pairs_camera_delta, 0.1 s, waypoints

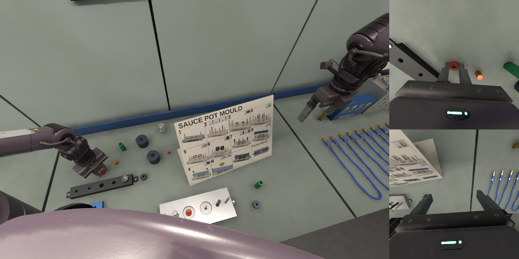R 439 -54 588, 0 59 81, 96 -23 16, 110. L -417 189 732, -1 58 81, 55 -67 49, 23. Base. Camera 1579, 0 -58 -81

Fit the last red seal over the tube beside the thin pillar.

R: position x=+0 y=+0 z=+0 rotation rx=+0.5 ry=+0.4 rz=+0.5 | L: position x=+12 y=-12 z=-21 grip=-2 | base forward=+1 left=+0 turn_left=+0.0
